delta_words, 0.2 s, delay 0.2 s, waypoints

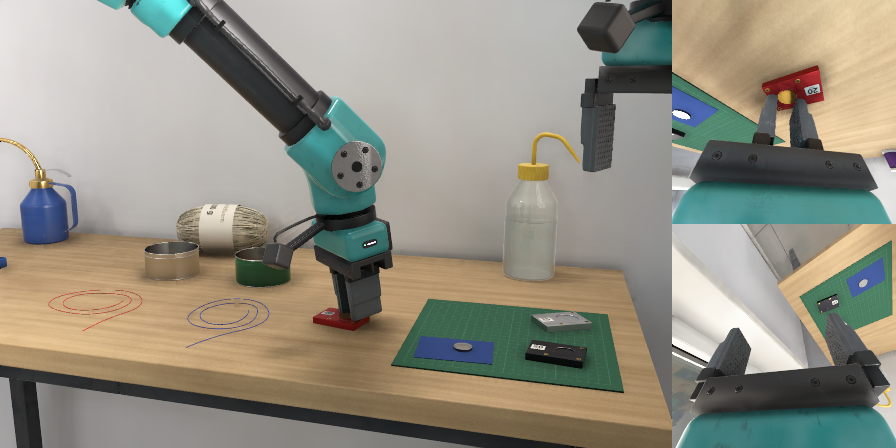R 252 65 526, 0 100 0, -76 0 65, 94. L 26 266 789, 14 99 8, -46 -1 89, 19. Camera 289, 0 21 98, 100 1 0

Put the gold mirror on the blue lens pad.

L up 7 tipaway 0 close 2
